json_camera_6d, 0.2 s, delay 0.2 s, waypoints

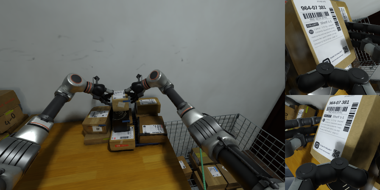R -109 1 741, -80 37 47, 59 32 74, 32, tips 0 24 97, 23 74 146, 0 74 147, -23 74 146. L -168 5 734, 69 27 67, 71 -41 -57, 32, tips 0 -24 97, 23 -74 146, 0 -74 147, -23 -74 147. Base. Camera 637, 0 -89 -46
{"right": {"position": [-0.109, 0.001, 0.741], "rotation": [-0.128, -0.870, 0.476, 0.585, 0.321, 0.744], "gripper": 0.032, "thumb": [0.000, 0.024, 0.097], "index": [0.023, 0.074, 0.146], "middle": [0.000, 0.074, 0.147], "ring": [-0.023, 0.074, 0.146]}, "left": {"position": [-0.168, 0.005, 0.734], "rotation": [-0.124, -0.872, 0.474, 0.714, -0.410, -0.567], "gripper": 0.032, "thumb": [0.000, -0.024, 0.097], "index": [0.023, -0.074, 0.146], "middle": [0.000, -0.074, 0.147], "ring": [-0.023, -0.074, 0.147]}, "base": [0.000, 0.000, 0.000]}

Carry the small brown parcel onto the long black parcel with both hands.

{"right": {"position": [-0.103, -0.022, 0.713], "rotation": [-0.131, -0.872, 0.471, 0.589, 0.314, 0.745], "gripper": 0.031, "thumb": [0.000, 0.024, 0.099], "index": [0.023, 0.074, 0.147], "middle": [0.000, 0.074, 0.147], "ring": [-0.023, 0.074, 0.147]}, "left": {"position": [-0.165, -0.017, 0.704], "rotation": [-0.124, -0.872, 0.474, 0.715, -0.410, -0.567], "gripper": 0.032, "thumb": [0.000, -0.024, 0.098], "index": [0.023, -0.074, 0.147], "middle": [0.000, -0.074, 0.147], "ring": [-0.023, -0.074, 0.147]}, "base": [0.000, -0.001, 0.000]}
